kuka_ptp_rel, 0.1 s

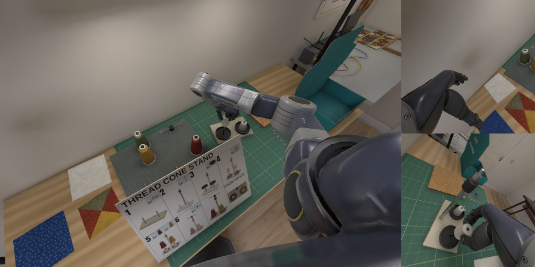R joints 35 66 -87 64 40 -108 132, 530 -335 140, 0 0 -100, -26 -97 0, 24, tips 15 27 124, 24 65 126, 6 66 125, -11 42 56, -22 42 51. L joints 80 70 -55 109 68 -93 14, 443 380 370, 0 0 -100, -100 0 0, 96, tips 15 12 123, 21 -106 124, 4 -106 125, -13 -107 122, -28 -104 102. Torso joints 744. Base. Head -23 54. Camera 101 -27 735, 54 -23 -81, -39 -92 0

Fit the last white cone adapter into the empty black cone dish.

R: PTP_REL {A1 0.38, A2 -0.34, A3 -0.31, A4 0.87, A5 -0.43, A6 0.01, A7 0.70}
R: GRIP(9.0)
